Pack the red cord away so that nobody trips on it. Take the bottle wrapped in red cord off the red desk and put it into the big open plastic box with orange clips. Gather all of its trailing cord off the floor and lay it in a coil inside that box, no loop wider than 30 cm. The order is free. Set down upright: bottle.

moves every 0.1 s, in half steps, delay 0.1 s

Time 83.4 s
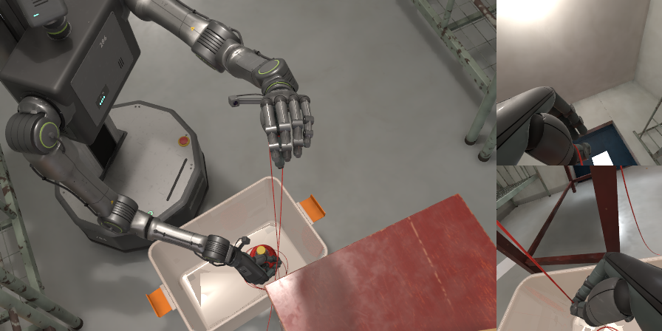C563 R480998408560564548535532412000t517550648i520561649m508553575r488551567l474550560e358937432 L494749379508510401496599510013t518460648i525429649m505428649r485428645l467425630e452814494

Lt499500501
hold
hold
hold
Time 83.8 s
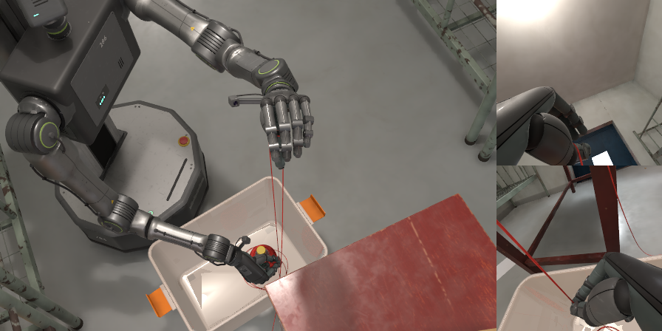C563 R480998408560564547535532412000t517550648i520561649m508553575r488551567l474550560e358937432 L494750379508510401496599510014t517460649i525429649m505428649r485428645l467425630e452814494

Lt500499499
Rt503523489i504479490m500500502r500500502l501499502
Rt501499497i500503499m500499507r500496504l501499504
Rt501483500i498520500m500497510r500498506l501498508
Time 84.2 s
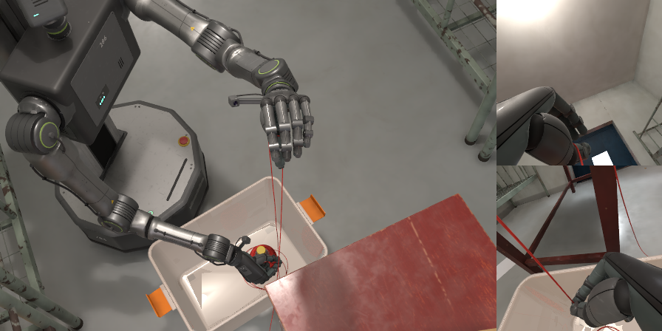C563 R480998408560564547535532412000t517550648i520562649m508553576r488550568l474549562e358937432 L494749379508510401496599510013t518459648i525429649m505428649r485428645l467425630e452814494

Rt501478501i498523500m500498509r500499505 Lt500501500
Rt500478501i498520500m499500506r500500503l500500504
Rt499491500i499507500r500500502l500500502
Rt500498500i500501500r500500502l500500502
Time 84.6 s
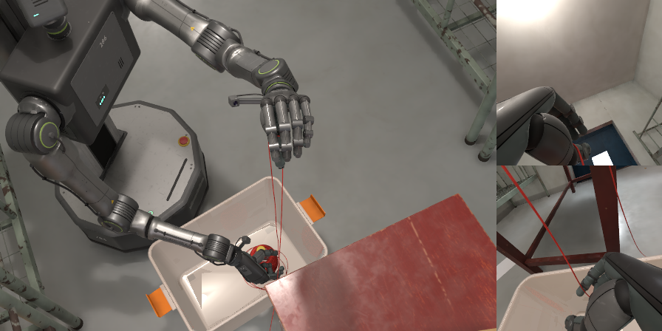C563 R480998408560564547535532412023t518527648i518585649m507551587r488548574l475547569e358937432 L494749378508510401496599510013t518460648i525429649m505428649r485428645l467425630e452814494

Rt500501500i500498500r500500502
Rr500500502l500499501
Rr500500502
Rr500500502
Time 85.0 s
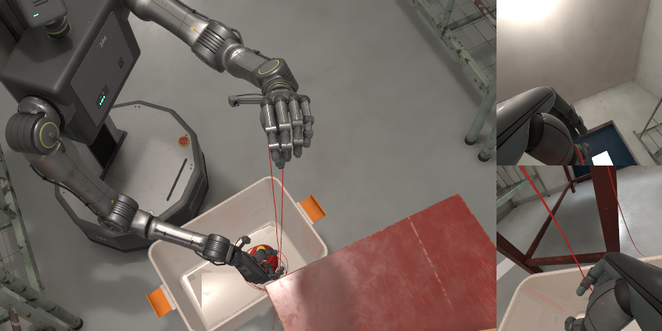C563 R480998408560564547535532412023t518527648i518584649m507551588r488548577l474547571e358937432 L494749378508510401496599510014t518460648i525429649m505428649r485428645l467425630e452814494

R498496501
R486484490
R470468477497502499500
R452444463497506497500
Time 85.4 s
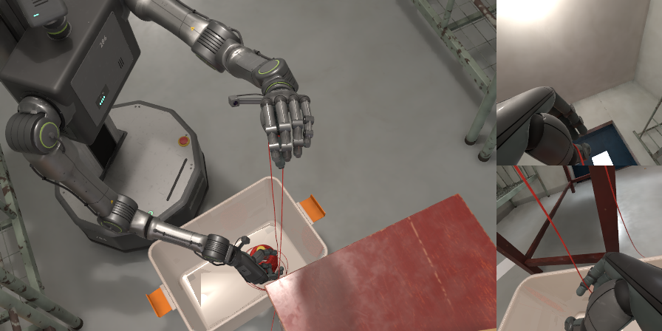C563 R479997407560564547534532412023t518527648i518584649m507551588r488548578l474546571e358937432 L494750379508510401496599510014t518460648i525429649m505428649r485428645l467425630e452814494

R440424454494508496500
R445398457493510494500
R459378464491510493500
R479362478491510493500
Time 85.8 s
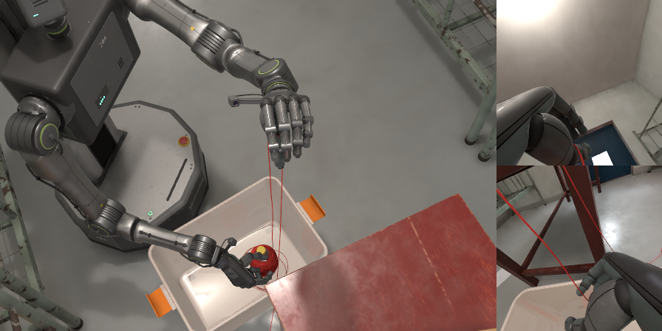C563 R470984400564564542531529409023t518527648i518584649m507551588r488548578l474546571e348939430 L494749378508510401496599510014t518460648i525429649m505428649r485428645l467425630e452814494

R492354486491512493500
R502350493493512492500
R505350496493512492500
R507348497491512493500
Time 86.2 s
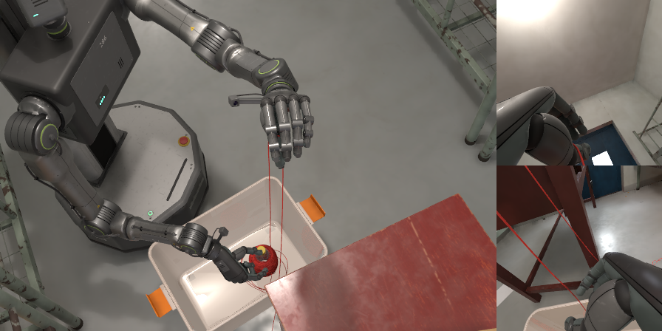C563 R469961397569564534525523406023t518527648i518584649m507551588r488548578l474546571e344939430 L494749379508510401496599510014t518460648i525429649m505428649r485428645l467425630e452814494

R507348497491512493500
R507348497491512493500
R507350497491512493500
R507348497491512493500
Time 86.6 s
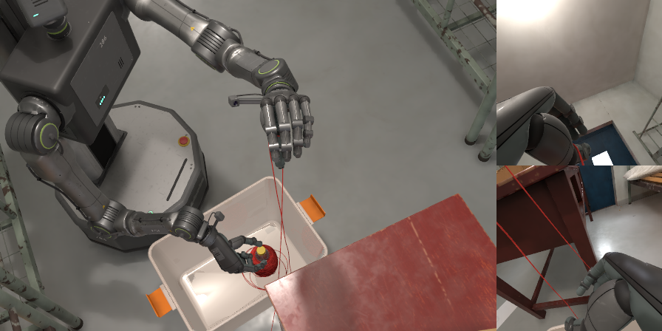C563 R470936396574562526519517403023t518527648i518584649m507551588r488548578l474546571e350938428 L494749378508510401496599510014t518460648i525429649m505428649r485428645l467425630e452814494

R507348497491512493500
R507348497491512493500
R507348497491512493500
R509348496491512493500
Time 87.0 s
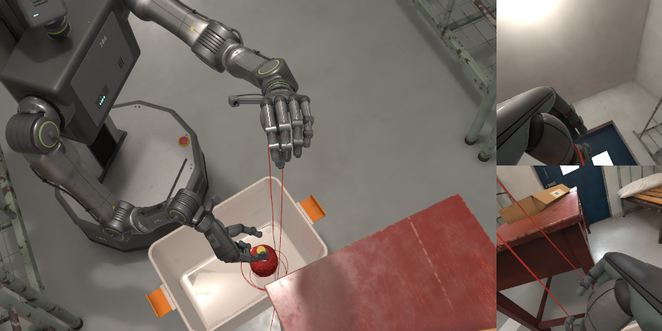C563 R472912394578561517513512402023t518527648i518584649m507551588r488548578l474546571e361934425 L494749378508510401496599510014t518460648i525429649m505428649r485428645l467425630e452814494

R509348496491512493500
R507350497491512493500
R507352497491512493500
R507360497491510493500
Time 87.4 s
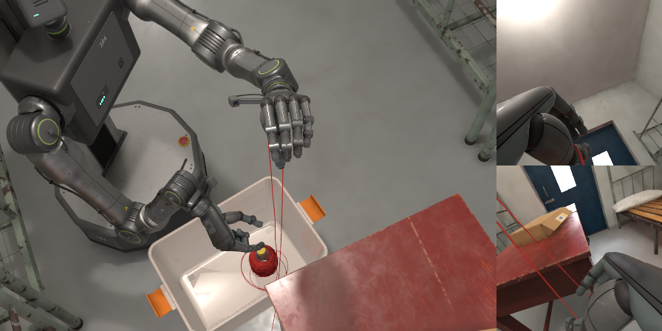C563 R473888393581558509507506400023t518527648i518584649m507551588r488548578l474546571e376927420 L494750378508510401496599510014t518460648i525429649m505428649r485428645l467425630e452814494

R506368498492510495500
R506384500493508494500
R504400500494508496500
R503432501
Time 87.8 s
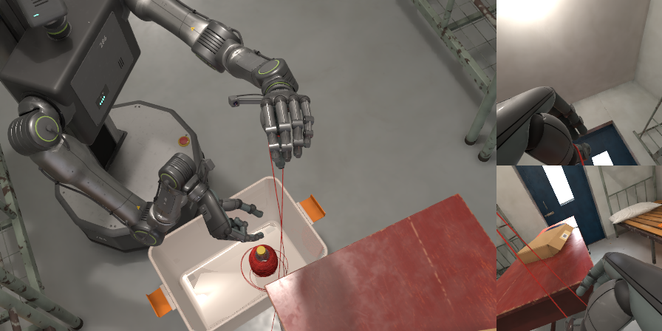C563 R474867392583555502501502400023t518527648i518584649m507551588r488548578l474546571e391916414 L494749378508510401496599510014t518460648i525429649m505428649r485428645l467425630e452814494

hold
R501484502
hold
R499496503
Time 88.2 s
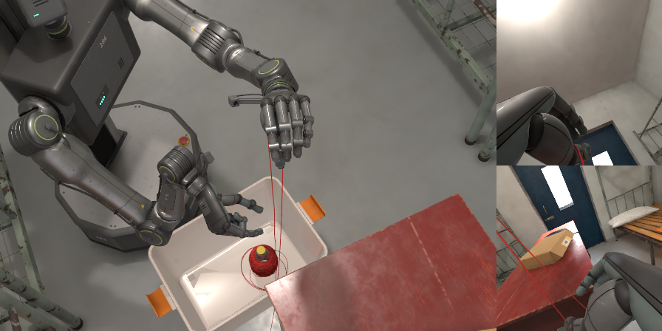C563 R475861392584555500500501400023t518527648i518584649m507551588r488548578l474546571e397910412 L494749378508510401496599510014t518460648i525429649m505428649r485428645l467425630e452814494

hold
hold
hold
hold
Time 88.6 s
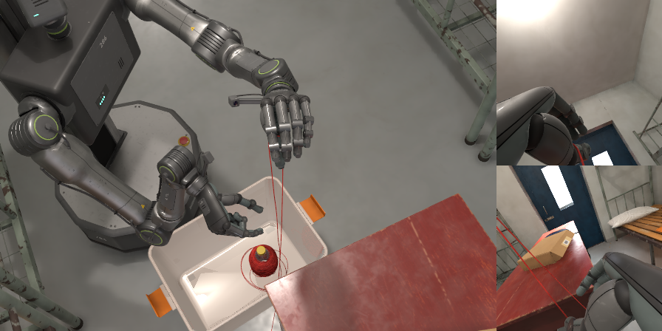C563 R475861392584555500500501400023t518527648i518584649m507551588r488548578l474546571e397910412 L494749378508510401496599510014t518460648i525429649m505428649r485428645l467425630e452814494

hold
hold
hold
hold
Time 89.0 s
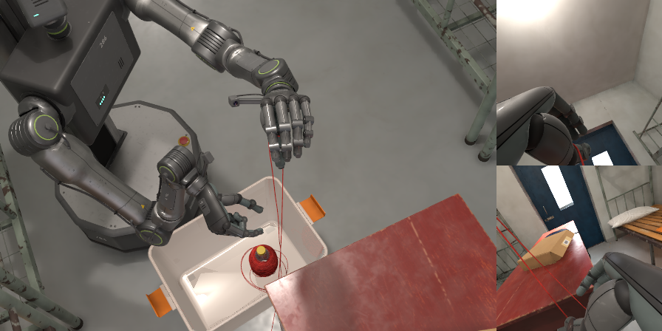C563 R475861392584555500500501400023t518527648i518584649m507551588r488548578l474546571e397910412 L494749378508510401496599510014t518460648i525429649m505428649r485428645l467425630e452814494

hold
hold
hold
hold
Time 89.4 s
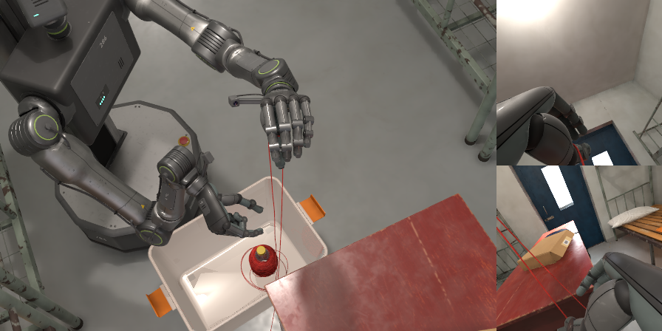C563 R475861392584555500500501400023t518527648i518584649m507551588r488548578l474546571e397910412 L494749378508510401496599510014t518460648i525429649m505428649r485428645l467425630e452814494

hold
hold
hold
hold
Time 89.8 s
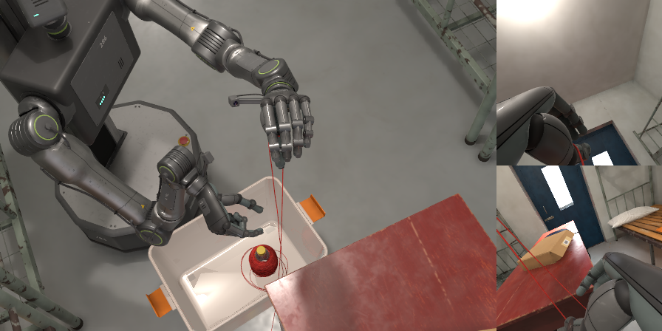C563 R475861392584555500500501400023t518527648i518584649m507551588r488548578l474546571e397910412 L494749378508510401496599510014t518460648i525429649m505428649r485428645l467425630e452814494

hold
hold
hold
hold
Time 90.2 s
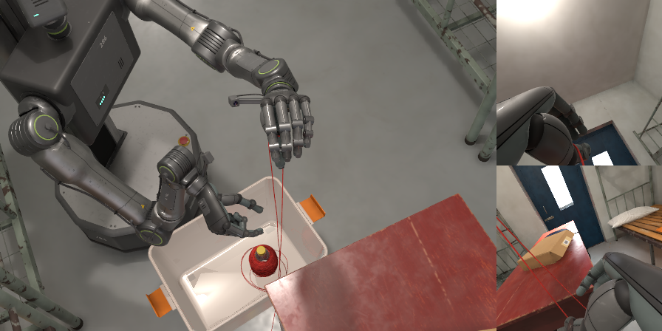C563 R475861392584555500500501400023t518527648i518584649m507551588r488548578l474546571e397910412 L494749378508510401496599510014t518460648i525429649m505428649r485428645l467425630e452814494

hold
hold
hold
hold
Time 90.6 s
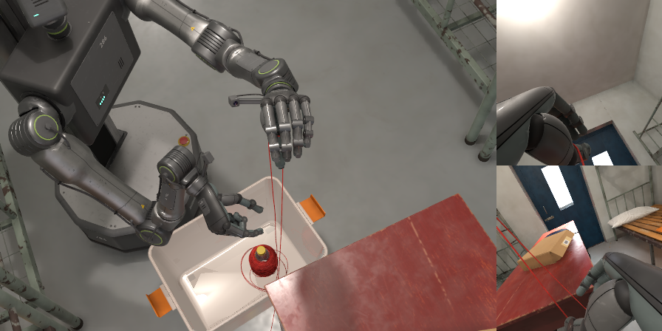C563 R475861392584555500500501400023t518527648i518584649m507551588r488548578l474546571e397910412 L494749378508510401496599510014t518460648i525429649m505428649r485428645l467425630e452814494

hold
hold
hold
hold
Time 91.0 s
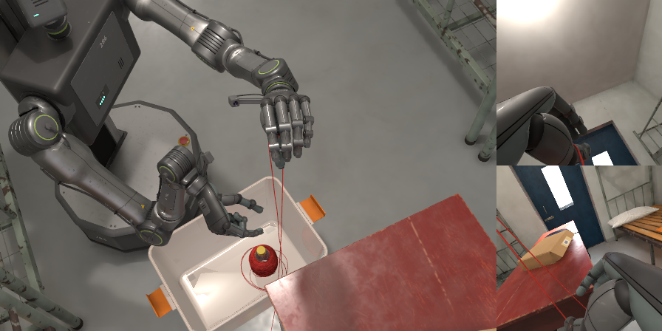C563 R475861392584555500500501400023t518527648i518584649m507551588r488548578l474546571e397910412 L494749378508510401496599510014t518460648i525429649m505428649r485428645l467425630e452814494

hold
hold
hold
hold
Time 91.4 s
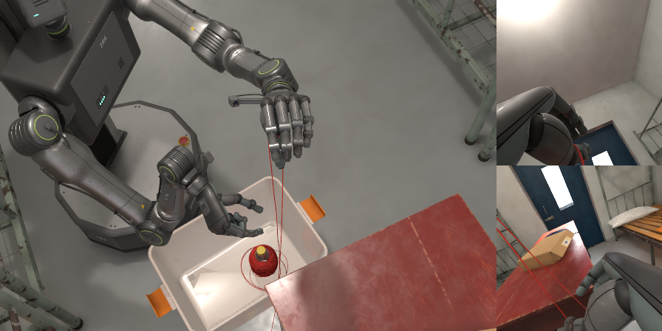C563 R475861392584555500500501400023t518527648i518584649m507551588r488548578l474546571e397910412 L494749378508510401496599510014t518460648i525429649m505428649r485428645l467425630e452814494

hold
hold
hold
hold
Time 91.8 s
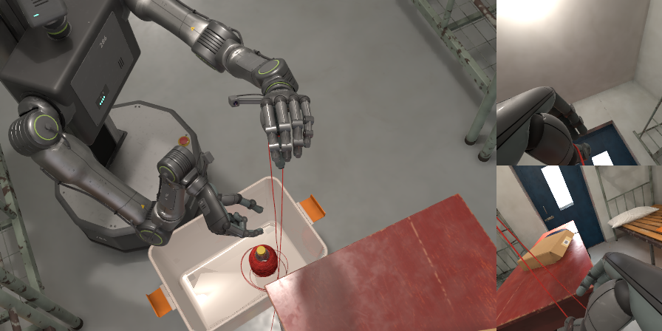C563 R475861392584555500500501400023t518527648i518584649m507551588r488548578l474546571e397910412 L494749378508510401496599510014t518460648i525429649m505428649r485428645l467425630e452814494

hold
hold
hold
hold
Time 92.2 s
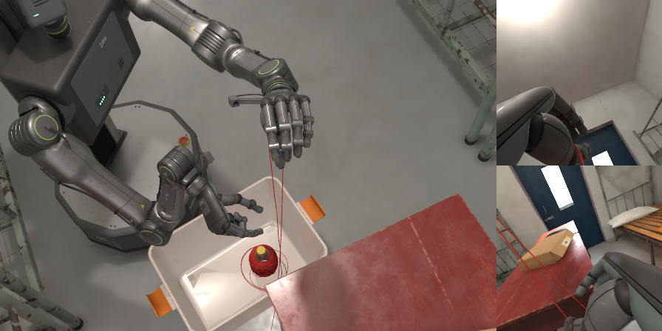C563 R475861392584555500500501400023t518527648i518584649m507551588r488548578l474546571e397910412 L494749378508510401496599510014t518460648i525429649m505428649r485428645l467425630e452814494

hold
hold
hold
hold
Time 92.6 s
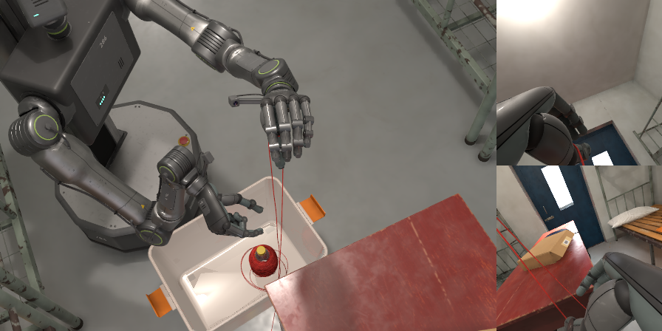C563 R475861392584555500500501400023t518527648i518584649m507551588r488548578l474546571e397910412 L494749378508510401496599510014t518460648i525429649m505428649r485428645l467425630e452814494

hold
hold
hold
hold
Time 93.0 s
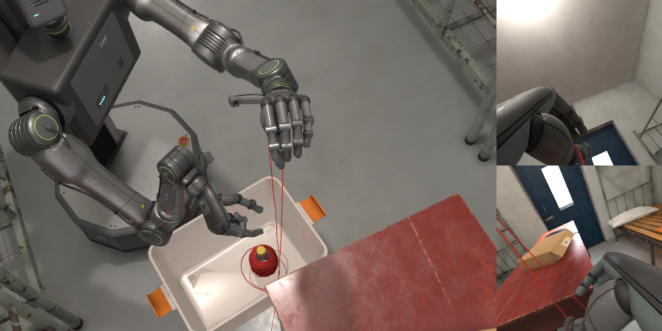C563 R475861392584555500500501400023t518527648i518584649m507551588r488548578l474546571e397910412 L494749378508510401496599510014t518460648i525429649m505428649r485428645l467425630e452814494

hold
hold
hold
R522496502t500501500
R544496503t500505500i500496500
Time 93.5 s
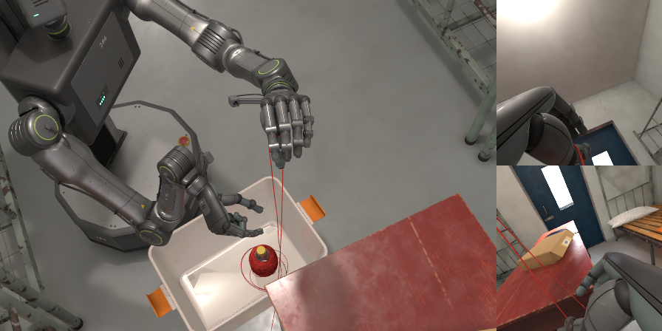C563 R475861392584555500500501400023t518527648i518584649m507551588r488548578l474546571e397910412 L494749378508510401496599510014t518460648i525429649m505428649r485428645l467425630e452814494

R563496502
R565498503t500504500i500495500
R546498502t500504500i500495500
Ri500495500
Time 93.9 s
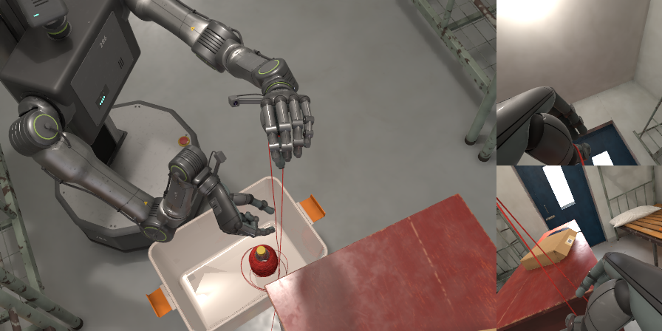C563 R483861392584555500500501400016t518532648i518581649m507551588r488548578l474546571e401908414 L494749378508510401496599510014t518460648i525429649m505428649r485428645l467425630e452814494

Rt500504500i500495500
R501496502t500504500i500495500
Ri500495500
Rt500504500i500495500
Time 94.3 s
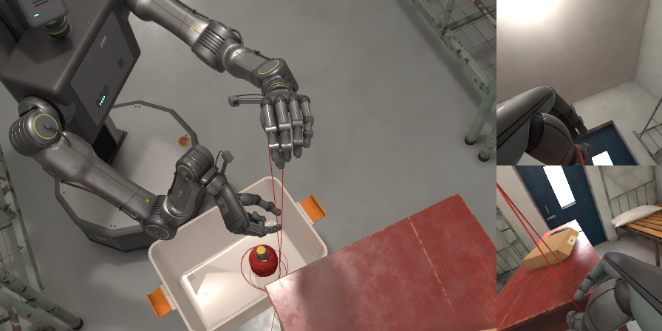C563 R486861391584555500500501400009t518537648i519575649m507551588r488548578l474546571e402907415 L494749378508510401496599510014t518460648i525429649m505428649r485428645l467425630e452814494

Rt499504500i500494500
Rt500504500i501494500
Rt500504500i501494500
Rt500504500i501494500
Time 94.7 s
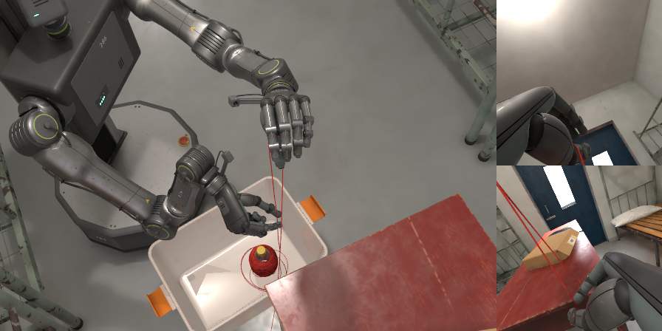C563 R486861391584555500500501400000t518541648i519568650m507552588r488548578l474546571e402907415 L494749378508510401496599510014t518460648i525429649m505428649r485428645l467425630e452814494

Rt500504500i500495500
R498498505t500504500
R499500515502496499500t500504500
R499502530504490499500t500505500i501498499
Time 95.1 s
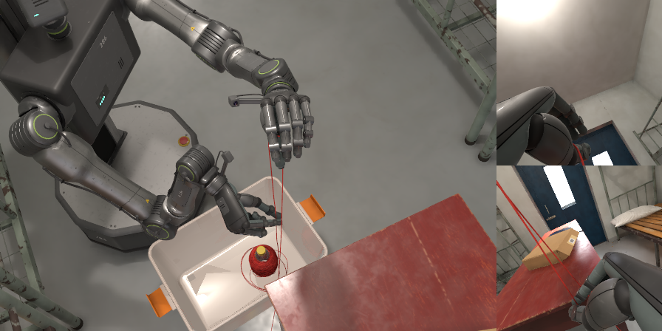C563 R486861391584555500500501400000t518546648i520562650m507552588r488548578l474546571e402907415 L494749378508510401496599510014t518460648i525429649m505428649r485428645l467425630e452814494

R500504551508482499500t500505500i501495499
R500506568511474500500t500506500
R501508581513470501500t499506499i500496499
R501510581512470504500t500509497i501493498
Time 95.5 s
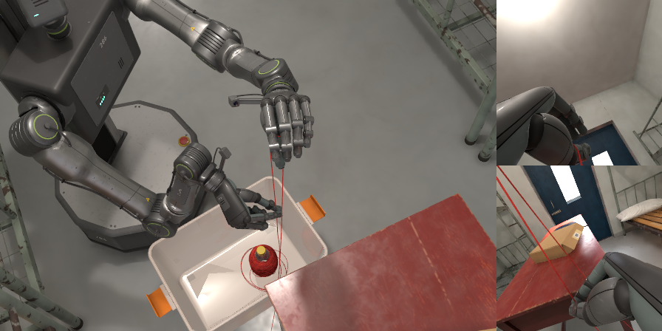C563 R486862398584554509508504400000t518549649i520562650m507552588r488548578l474546571e402908418 L494749378508510401496599510014t517460648i525429649m505428649r485428645l467425630e452814494

R501506559510476503500t502521491i504480492m501500497r500500497l501501498 Lt501499500
R499502532t504533485i506468485m501500496l501501497
R499500513t505536483i507466483m500500496r500500496l501501497
Rt505535483m500500496r500500497l501501497
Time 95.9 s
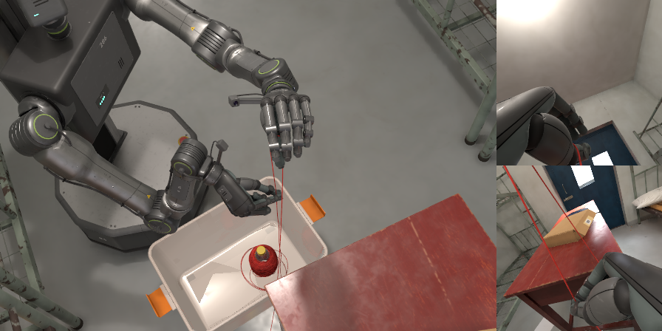C563 R487863409581554523521510403000t517550648i520562650m508552585r488548576l475547569e402909420 L494749379508510401496599510013t518460648i525429649m505428649r485428645l467425630e452814494

Rt505536483i507466482m500500496r500500497l501500497
Rm500500496r500500497l500500497
Rm500500496r500501497l500500497
Rm500500496r500501497
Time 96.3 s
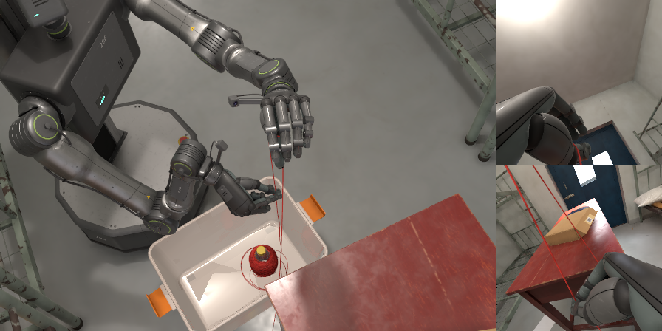C563 R487863410580554524522511403000t516550648i520561649m508552580r489548572l475548565e402909420 L494749378508510401496599510013t518460648i525429649m505428649r485428645l467425630e452814494

Rr499501497l500501497
Rm500501498r499501497
Lt499500500
Rm500502498r500502498l500501499
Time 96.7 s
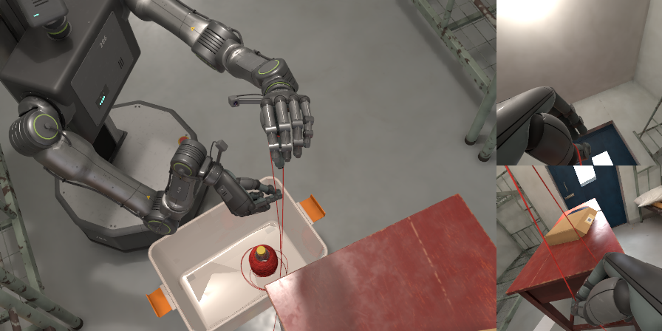C563 R487863410580554525522511403000t516551648i520561649m508552576r488549568l474549562e402909420 L494749378508510401496599510013t518460648i525429649m505428649r485428645l467425630e452814494

Rm500501499
hold
hold
hold
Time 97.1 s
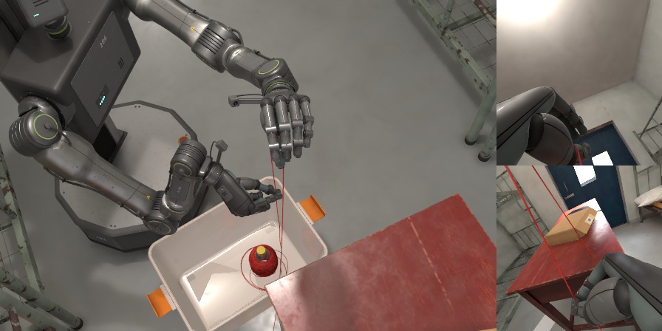C563 R487863410580554525522511403000t516551648i520561649m508554575r488551567l474550561e402909420 L494749378508510401496599510013t517460648i525429649m505428649r485428645l467425630e452814494

hold
hold
hold
Lt501500500
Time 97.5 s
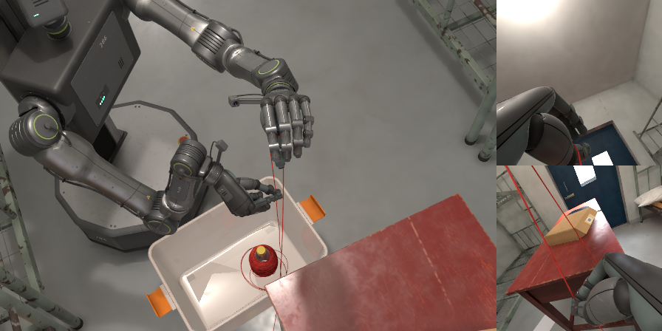C563 R487863410580554525522511403000t516551648i520561649m508554575r488551566l474550561e402909420 L494749378508510401496599510013t517460648i525429649m505428649r485428645l467425630e452814494

hold
hold
hold
hold
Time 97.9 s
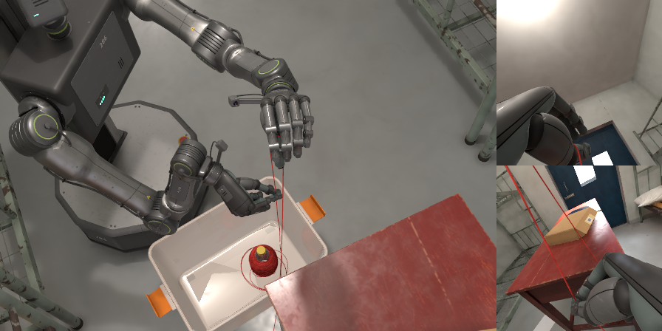C563 R487863410580554525522511403000t516551648i520561649m508554575r488551566l474550561e402909420 L494749378508510401496599510013t518460648i525429649m505428649r485428645l467425630e452814494

hold
Lt500501500
hold
hold
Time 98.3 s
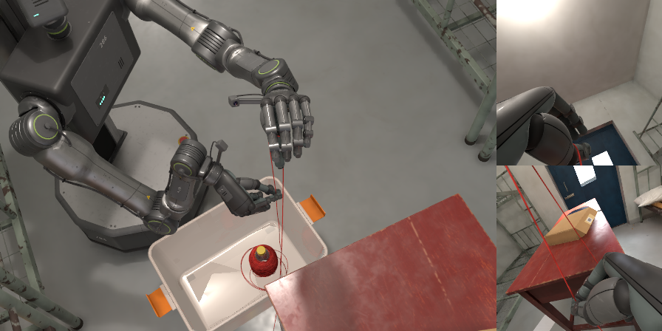C563 R487863410580554525522511403000t516551648i520561649m508554575r488551566l474550561e402909420 L494749378508510401496599510014t518460648i525429649m505428649r485428645l467425630e452814494

Lt500499500
hold
hold
hold
